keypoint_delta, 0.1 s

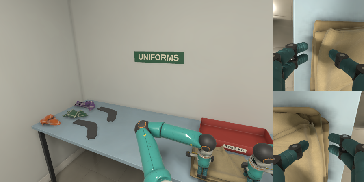R 511 641 545, 13 94 32, -36 34 -87, 35, tips 0 -26 145, 12 25 147, -12 25 147. L 323 644 615, 12 94 31, 36 -33 87, 36, tips 0 27 145, 12 -26 147, -12 -26 146. Base. Camera 735, -1 32 95, 100 3 0

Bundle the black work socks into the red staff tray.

R502478505495506489498499495t500500500i500501500m500501499 L502478505499503496495502487t500500500i500500500m500500500 B500500500
